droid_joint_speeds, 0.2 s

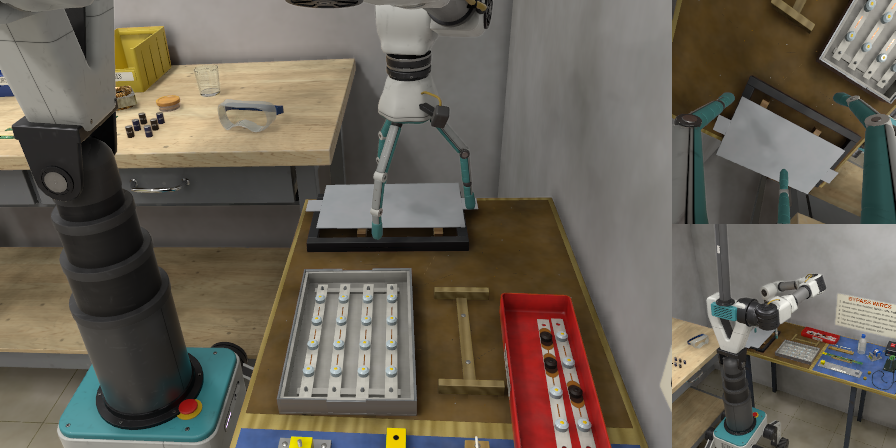R joints 101 18 -113 93 -86 67 74, 488 38 768, 0 2 -100, -100 2 0, 167, tips 0 -90 200, 78 45 200, -78 45 200. Torso joints 282. Camera 483 -774 1234, -12 84 -52, 99 9 -7

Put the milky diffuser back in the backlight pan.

[-0.14, -0.54, 0.05, -0.70, 0.14, 0.12, -0.14, 0.00, 0.000, -0.015, -0.002, 0.013, 0.009, -0.002, -0.013, 0.009, -0.003, 0.005]
